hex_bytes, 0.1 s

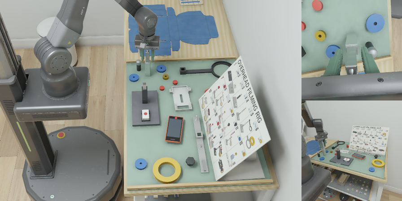R -22 1166 1292, 1 100 0, -99 1 11, 35. Base. Camera 1285, -1 75 66, 100 1 0

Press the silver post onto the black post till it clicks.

800800800800800800FF5800800800
